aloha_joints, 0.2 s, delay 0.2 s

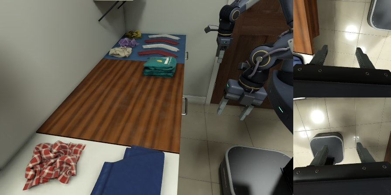R joints 44 31 55 112 -52 64 37, 411 -245 926, 1 0 -100, 0 -100 0, 70. L joints 13 21 21 120 -45 41 -50, 414 205 917, 17 0 -98, -98 -1 -17, 69. Torso joints 502. Base. Camera 598 720 1349, 18 -77 -61, -98 -21 -3
[0.226, 0.361, 0.361, 2.096, -0.793, 0.721, -0.876, 0.63, 0.771, 0.536, 0.967, 1.954, -0.902, 1.123, 0.650, 0.63, 0.502, 0.000, 0.000, 0.000]

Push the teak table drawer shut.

done
